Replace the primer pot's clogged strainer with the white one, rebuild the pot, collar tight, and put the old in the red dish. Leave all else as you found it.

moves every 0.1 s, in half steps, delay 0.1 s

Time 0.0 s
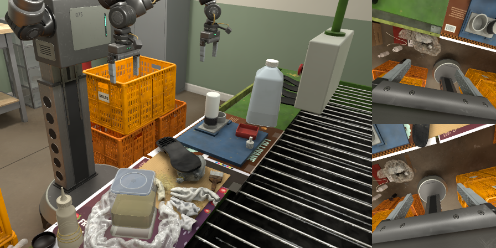C527 R448597522500600500446500416110e402486502 L532599616500600500446500416110e507514671

hold
R490500490500506500500e491504485 L492500489500502500500
R477500474500514500500e477512459 L478500469498506498500
R460502454500524500500e460524432 L460500444495512497500
R447504438500532500500e444538410 L446498422493516495500
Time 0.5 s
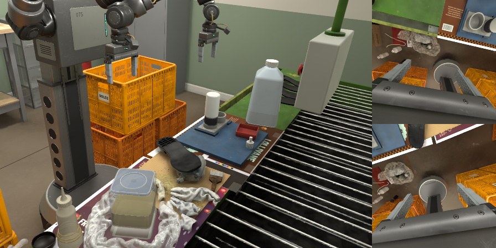C527 R445597519500600500440500420110e400487498 L529600612501600499443499418110e508513669

R439508427500536500500e434552400 L438498411493518495500
R436510426500538500500e428560401 L435500408493520495500
R437514428500538500500e425568409 L433502408491520497500
R439516431500538500500e425560428 L435502408491520497500
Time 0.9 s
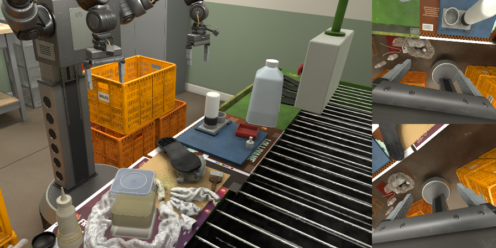C527 R433598503500600500421501439110e387497478 L517599593504600494432498426110e508512658

R439520431500538500500e426550446 L435502408491520495500
R440524433498538502500e428554449 L435502408491520495500
R440532433498538502500 L433504408491520495500
R444538435500538500500 L435504408491520495500
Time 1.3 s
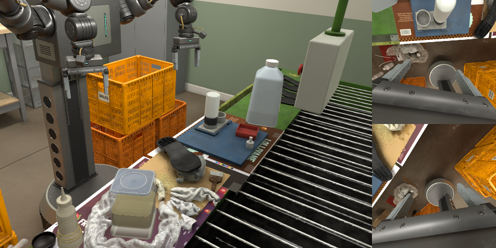C527 R420603489500600500407500463110e371510464 L504600573506599487422496437110e506510642

R449542438500538500500 L435504408491520495500e476500419
R449546442498536500500 L435504408491520495500e470498418
R457542453498532500500 L433506408491520497500e468504418
R470534465500524500500 L433506408491520495500e466508419
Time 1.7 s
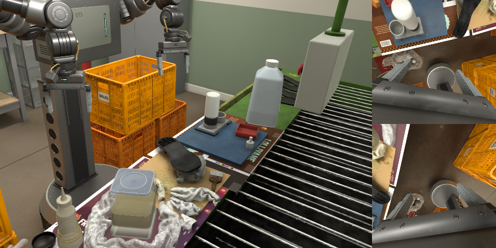C527 R410612475500600500401500489110e357520457 L490601553507598481414496449110e502510624

R482522481500514500500 L435506408491520495500e460510420
R493510493 L438508411491518495500e456512424
L436510410491520495500e452514423
L434510410491520495500e451516425
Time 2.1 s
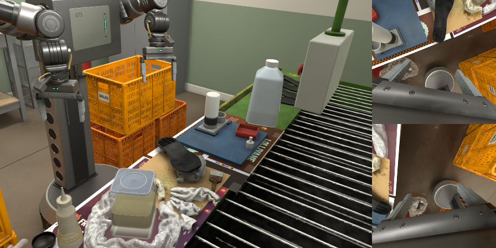C527 R406617471500600500400500499110e352525455 L477603533507596474407497462110e494512607

L433512408491520495500e447520428
L433514406491520495500e441522431
L438514411491520495500e442524437
L441516417491518495500e443526443
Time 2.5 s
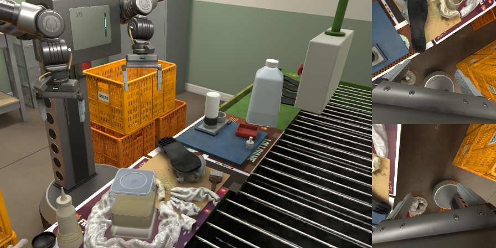C527 R407616471500600500400500498110e352525455 L464606513506595468403498477110e482516590

L452514431493514497500e449524452
L465512449493510497500e462518466
L481506471496506499500
L492502489498504498500
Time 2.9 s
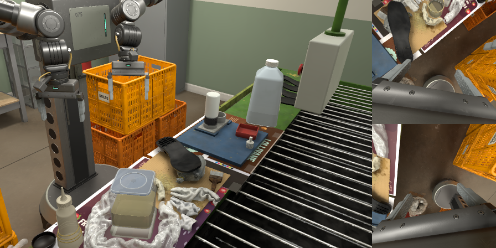C527 R406616471500600500400500498110e352525455 L454609499505593463401500486110e472521580

hold
hold
hold
hold
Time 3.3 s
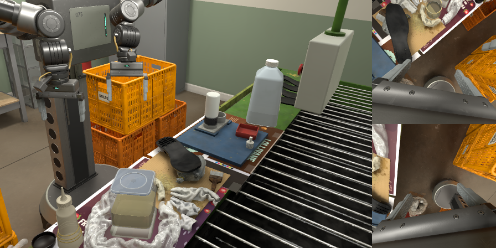C527 R407616471500600500400500498110e352525455 L454609498505593463401500488110e471522579

hold
B501500499
B501500498
B502500496
B503500494
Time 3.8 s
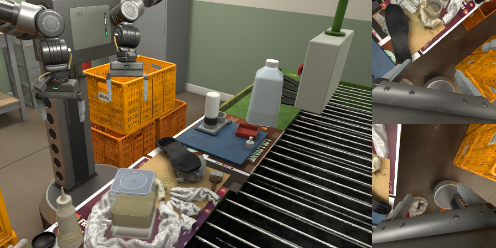C527 R406616471500600500400500499110e352525455 L454609498505593463401500488110e471522578

B505500492
B505500491
B506500489
B506500488
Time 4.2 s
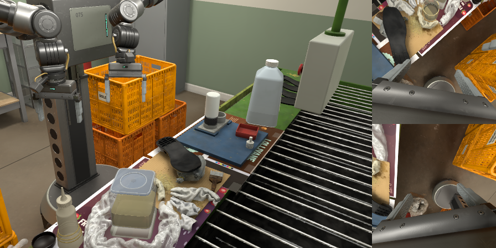C527 R405616469500600500400500501110e350525454 L453609495504593463400500490110e472522575

B507500487
B508500487
B509500486
B509500484
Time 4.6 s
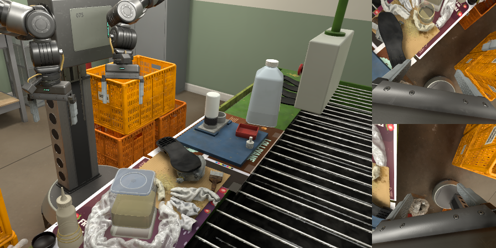C527 R402616466500600500400500505110e347525454 L451608490503593463400500494110e473522570

B509500483
B510500483
B510500483
B510500482
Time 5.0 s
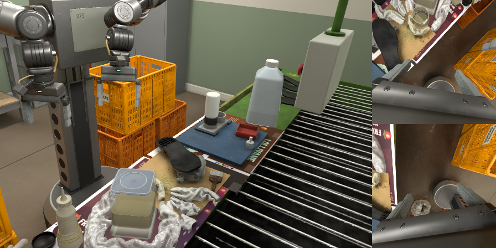C527 R398616463500600500400500510110e343525453 L448608484501593462400500499110e474522563

B510500483
B510500483
B510500483
B510500482
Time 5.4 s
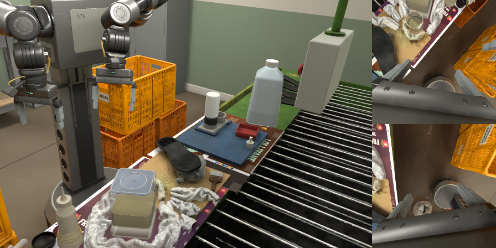C527 R394616459500600500401500515110e338525452 L445609478499593462400500504110e475522555

B510500483
B509500484
B509500485
L500500502 B508500486
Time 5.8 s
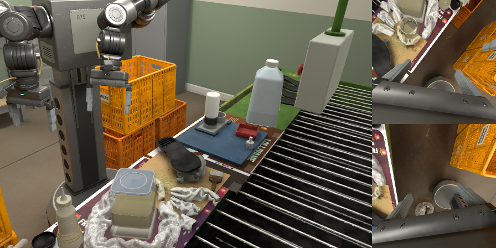C527 R390616456500600500402500520110e334525452 L442609472497593463400500509110e476522548

B508500487
B507500488
B506500489
B505500490
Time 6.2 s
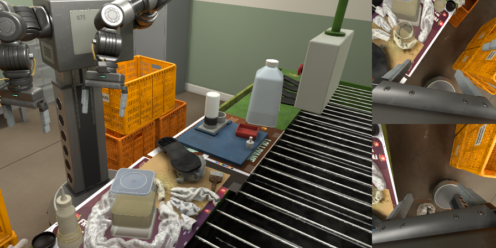C527 R386616454500600500403500524110e330525452 L439609468495593463401500513110e476522541

B505500492
B504500494
B503500495
hold
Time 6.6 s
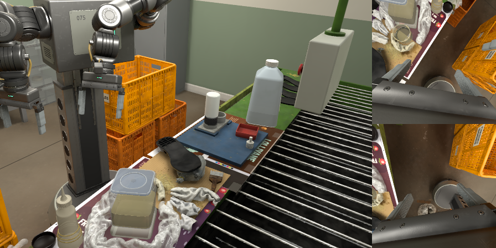C527 R384616452500600500404500526110e328525452 L438609465494593463401500516110e476522538

B501500498
hold
hold
hold
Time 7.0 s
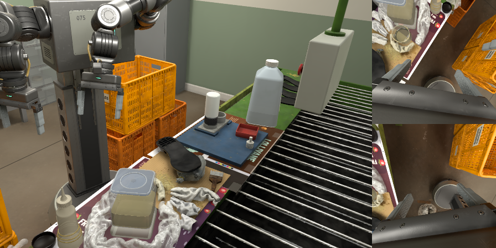C527 R384616452500600500404500527110e327525452 L437609465494593463401500516110e476522537

hold
hold
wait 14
B500500505
B500500514
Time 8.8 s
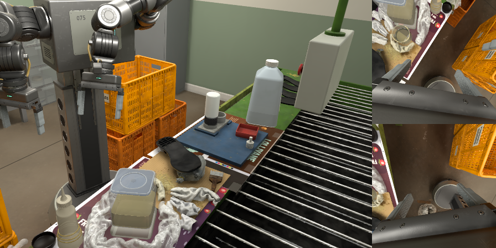C527 R384616452500600500404500527110e327525452 L437609465494593463401500516110e476522537

B500500525
R504498501 L504500501 B500500535
B500500544
R504500501 B500500551
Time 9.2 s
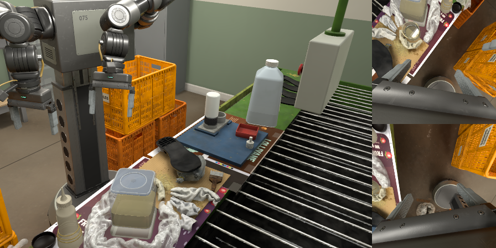C527 R396616452500600500402500519110e337525448 L448609469498593463400500508110e480522543

L502500502 B500500559
B500500565
R502498502 B500500570
B500500575
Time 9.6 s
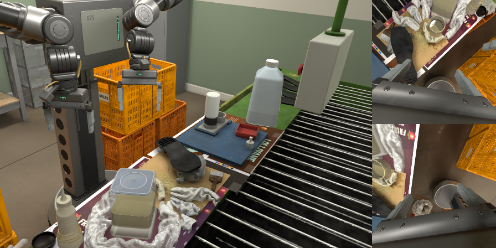C527 R422616455500600500400500500110e363525440 L470609481504593463401500489110e488522559

L500498502 B500500579
B500500580
B500500580
B500500580
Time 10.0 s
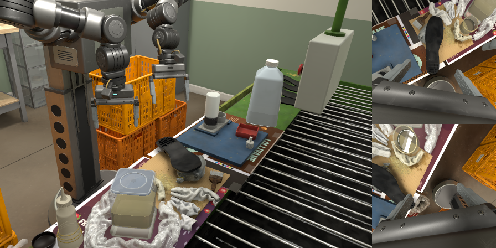C527 R454616466500600500403500476110e400525438 L495609503513593465406500466110e493522582

B500500577
L500500502 B500500573
B500500569
B500500563
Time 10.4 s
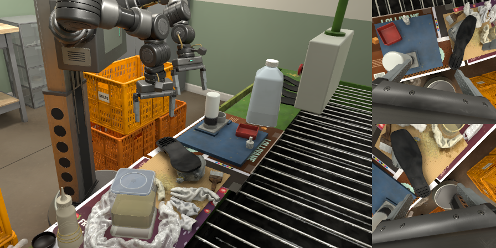C527 R482616484500600500411500455110e436525444 L513609530521593469416500445110e493522606

B500500557
B500500549
L498498498 B500500541
R498500498 B500500531
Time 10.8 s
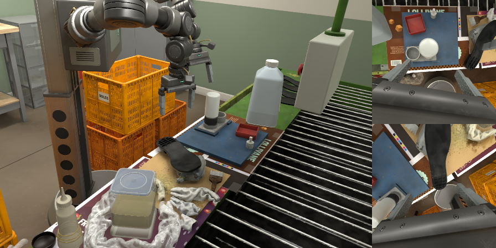C527 R499616501500600500420500441110e462525455 L521609550526593472426500432110e489522624

B500500520
R497500496 L497500496 B500500511
hold
hold
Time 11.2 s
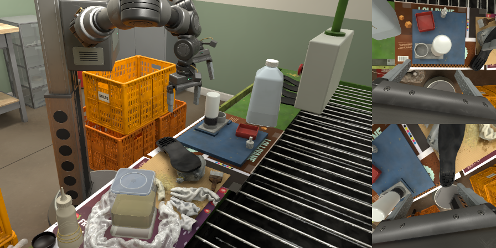C527 R503616506500600500423500436110e471525460 L523609557527593474430500428110e487522631

hold
hold
hold
R500500500500546500500 L508498486493506495490
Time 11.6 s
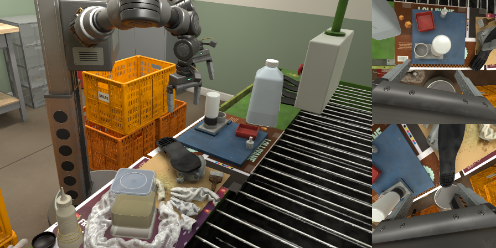C527 R503616506500600500423500436110e471525460 L523609557527593474430500428110e487522630

R500500500500592500500 L518496473486512488500
R500500500500612500500e500500500 L523502468483514487500
R500500502500614500500 L521512470482514487500
R500498502500614500500 L518520473483514487500
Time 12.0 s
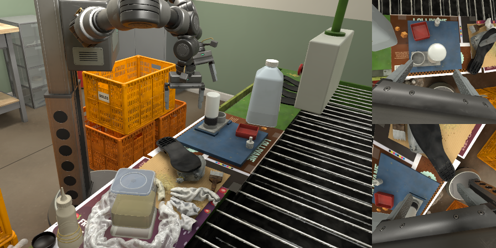C527 R503616506500600500400500494110e471525459 L527609552532588464425500434100e488524632

R500500500500614500500e500502500 L514528477486512488500
R500500500500612500500 L518538473491508493500
R498500500500614500500 L521550470e509562480
R500500500500614500500 L522558466e505574471
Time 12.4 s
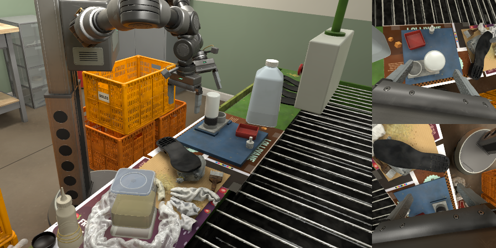C527 R503616506500600500429500570110e471526459 L531616546534582454420500440100e491532633

R500500500500612500500 L522558466e501576469
R500500500500612500500 L520548472e497562468
R498500500500606500500 L513534482e496548476
R498498500500568500500 L505514491
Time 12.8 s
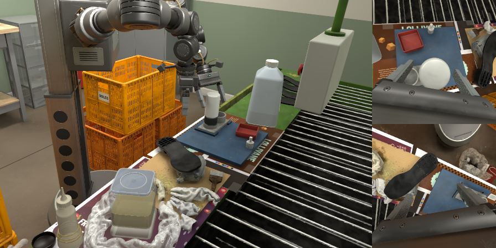C527 R503616506500600500503500600110e471526459 L536627540534582454420500440100e491547627

L502504498
hold
R500500502500500500500
hold
hold
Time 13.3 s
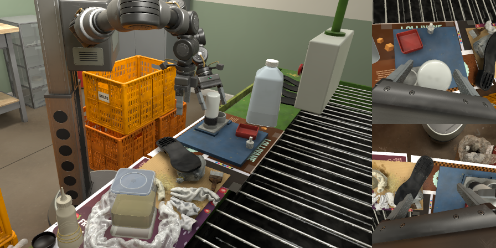C527 R503616506500600500523500597110e471527459 L536628539534582454420500440100e491550625

L500498500500500500460
L498498500500500500460
L498498500500500500460
L500500502500500500460
L500500502500500500473
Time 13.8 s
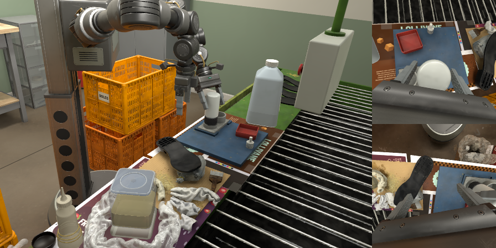C527 R503616506500600500523500597110e471527459 L536628539534582454420500440073e491550625

hold
hold
hold
R500500500500506500500 L500498500500500500495
R500500500500542500500 L500484500
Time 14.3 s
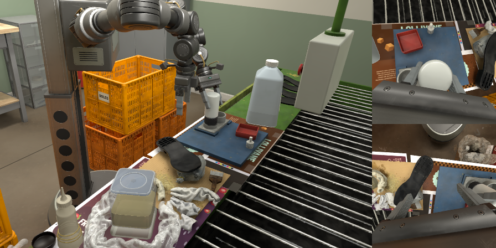C527 R503616506500600500523500597110e471527459 L536628539534582454420500440057e491550626

R500500500500582500500e500498500 L500466500
R498498500500600500500 L500444502
R498498500500604500500 L502434510
R498500500500604500500e500502500 L514450546
